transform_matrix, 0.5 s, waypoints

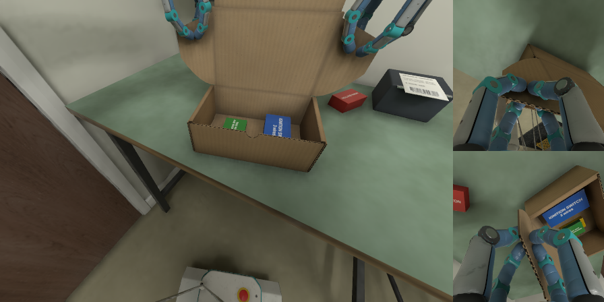R 486 -161 979, 2 18 -98, -7 98 18, 16, tips 0 -16 123, 10 0 121, 0 14 122, -11 0 121. L 514 125 982, -3 -18 -98, 92 -38 4, 2, tips 0 8 120, 12 0 121, 0 -7 119, -11 0 120. Base. Head 8 48. Camera 155 11 1065, 66 9 -74, 14 -99 0
right matrix: -0.997 -0.074 0.024 0.486 -0.069 0.981 0.179 -0.161 -0.037 0.177 -0.983 0.979; gripper: 0.016; thumb: 0.000 -0.016 0.123; index: 0.010 0.000 0.121; middle: 0.000 0.014 0.122; ring: -0.011 0.000 0.121
left matrix: 0.378 0.925 -0.035 0.514 0.907 -0.378 -0.184 0.125 -0.183 0.038 -0.982 0.982; gripper: 0.002; thumb: 0.000 0.008 0.120; index: 0.012 0.000 0.121; middle: 0.000 -0.007 0.119; ring: -0.011 0.000 0.120
base: 0.000 0.000 0.000
head: 0.140 0.837

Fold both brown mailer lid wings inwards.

right matrix: -0.912 0.408 0.041 0.474 0.407 0.891 0.199 -0.142 0.045 0.198 -0.979 0.978; gripper: 0.001; thumb: 0.000 -0.007 0.119; index: 0.004 0.000 0.118; middle: 0.000 0.003 0.117; ring: -0.004 0.000 0.118
left matrix: -0.138 0.990 -0.023 0.495 0.971 0.131 -0.199 0.111 -0.194 -0.050 -0.980 0.983; gripper: 0.000; thumb: 0.000 0.005 0.118; index: 0.002 0.000 0.115; middle: 0.000 -0.001 0.115; ring: -0.002 0.000 0.115
head: 0.141 0.836
